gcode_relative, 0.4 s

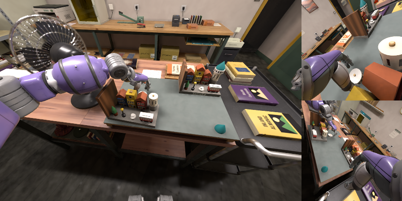R 329 -430 282, 0 0 -100, 88 48 0, 46, tips 15 16 124, 23 78 126, 7 77 125, -10 40 66. L 546 46 79, 1 0 -100, -77 64 0, 63, tips 15 -7 124, 24 -86 125, 6 -86 125, -10 -40 66. Base. Head 0 49. Camera 141 0 466, 66 0 -75, 0 -100 0

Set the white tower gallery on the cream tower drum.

T1 G91 G1 X0.0 Y0.0 Z0.0 A0.0 B0.0 C0.0 S46.6
T2 G91 G1 X-0.8 Y-0.2 Z-11.0 A0.0 B0.2 C0.5 S54.8
T2 M100 (thumb) -0.1 -5.0 0.0
T2 M100 (index) 0.3 5.6 0.1
T2 M100 (middle) -0.1 5.5 0.0
